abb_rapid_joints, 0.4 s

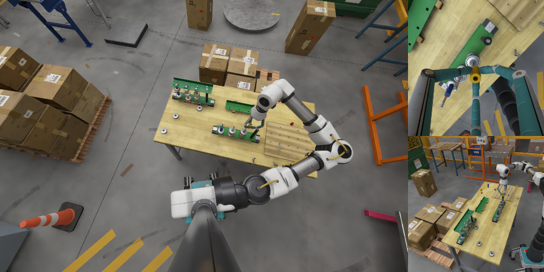R joints 87 79 -72 116 -85 103 50, 383 -343 228, 0 0 -100, -97 22 0, 13, tips 0 -14 199, 11 7 199, -11 6 199. Torso joints 407. Base. Camera 41 -19 1046, 36 -4 -93, -13 -99 -1
MoveAbsJ [87.1,78.9,-72.3,116.1,-84.8,103.2,50.5], vmax, fine, tool0;
g_MoveTo 13.5;
Set_thumb [0.0,-13.9,198.7];
Set_index [11.1,6.6,198.7];
Set_middle [-11.0,6.1,199.2];
Set_torso [407.3];
Set_base [0.0,0.0,0.0];

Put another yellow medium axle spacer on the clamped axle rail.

MoveAbsJ [88.2,66.3,-74.7,114.4,-85.8,102.3,61.2], vmax, fine, tool0;
g_MoveTo 0.2;
Set_thumb [0.0,-0.5,194.9];
Set_index [-4.3,-3.3,192.0];
Set_middle [5.0,-5.2,192.2];
